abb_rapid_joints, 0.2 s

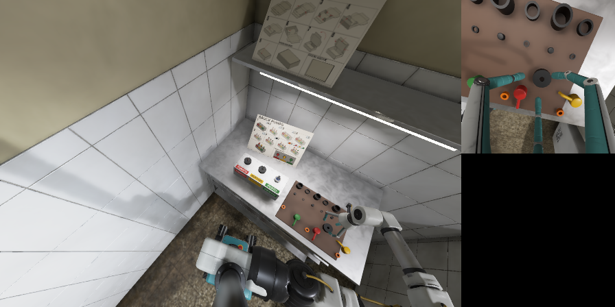R joints 62 95 -79 102 -91 72 -48, 354 -518 76, -1 0 -100, -57 -82 0, 68, tips 0 -40 199, 35 20 199, -35 20 199. Torso joints 434. Base. Camera 45 9 1095, 51 17 -84, 31 -95 -1
MoveAbsJ [61.5,95.0,-78.8,101.7,-91.4,72.5,-47.7], vmax, fine, tool0;
g_MoveTo 67.7;
Set_thumb [0.0,-39.9,199.1];
Set_index [35.0,20.1,199.2];
Set_middle [-35.0,20.4,199.5];
Set_torso [433.6];
Set_base [0.0,0.0,0.0];

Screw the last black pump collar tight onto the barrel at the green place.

MoveAbsJ [60.5,95.4,-79.7,101.0,-91.5,70.2,-52.3], vmax, fine, tool0;
g_MoveTo 68.3;
Set_thumb [0.0,-40.1,199.1];
Set_index [35.9,19.8,199.2];
Set_middle [-35.0,20.3,199.5];
Set_base [0.0,0.1,0.0];
